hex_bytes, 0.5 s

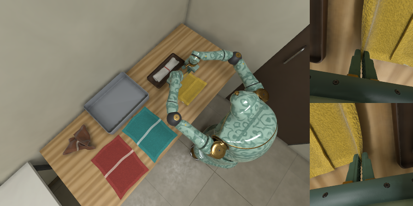R 255 1127 673, -5 100 3, -70 -6 71, 5. L 116 1127 518, -3 100 4, 74 5 -67, 5. Base. Camera 1180, -2 94 33, 100 2 0

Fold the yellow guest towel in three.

7EF66766562B80A7F3F097FA99966C9D5813803EFC800800800
